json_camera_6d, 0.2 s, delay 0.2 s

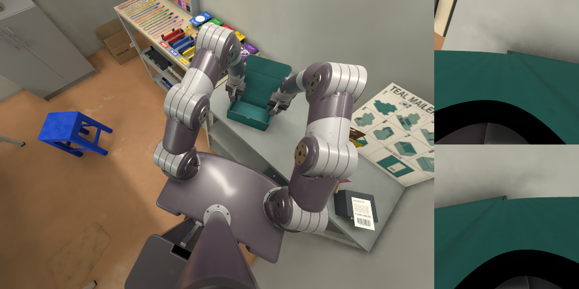R 309 -191 799, 7 19 98, 92 36 -14, 43. L 101 -273 829, 7 20 98, 92 36 -14, 43. Base. Camera 746, 0 -36 -93
{"right": {"position": [0.309, -0.191, 0.799], "rotation": [0.383, -0.911, 0.153, 0.921, 0.364, -0.139], "gripper": 0.043}, "left": {"position": [0.101, -0.273, 0.829], "rotation": [0.384, -0.909, 0.161, 0.920, 0.364, -0.143], "gripper": 0.043}, "base": [0.000, 0.000, 0.000]}

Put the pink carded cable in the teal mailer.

{"right": {"position": [0.309, -0.207, 0.758], "rotation": [0.383, -0.911, 0.154, 0.921, 0.364, -0.139], "gripper": 0.043}, "left": {"position": [0.101, -0.289, 0.787], "rotation": [0.383, -0.910, 0.160, 0.921, 0.362, -0.143], "gripper": 0.043}, "base": [0.000, 0.000, 0.000]}
